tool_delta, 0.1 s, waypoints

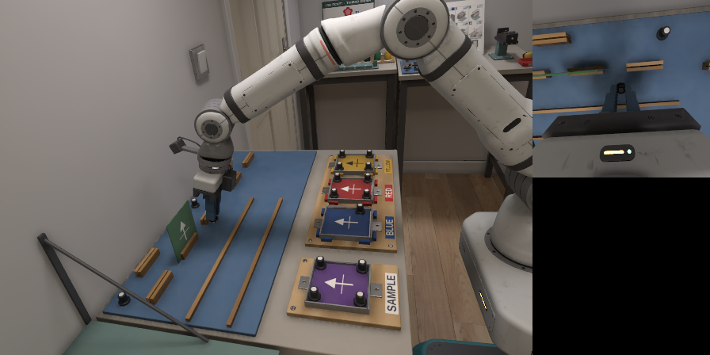R -182 448 679, -24 97 7, 26 0 97, 13. Base. Camera 506, -7 48 87, 99 13 0

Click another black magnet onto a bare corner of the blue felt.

R456500479500499500487 B501500500
